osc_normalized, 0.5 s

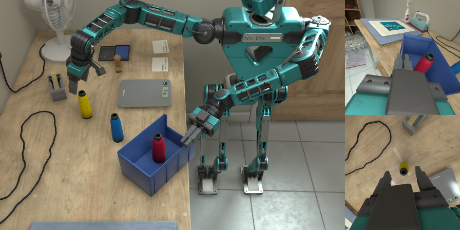R 276 -701 168, -9 -25 -96, -94 34 0, 68. L 531 -309 131, 72 -65 -24, -67 -75 0, 7. Camera 1315 -357 1075, -69 0 -72, 1 100 0

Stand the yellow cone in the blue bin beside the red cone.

[-0.005, 0.000, -0.283, 0.000, 0.000, 0.000, -0.37, 0.000, 0.001, 0.000, 0.000, 0.000, 0.000, 1.00]
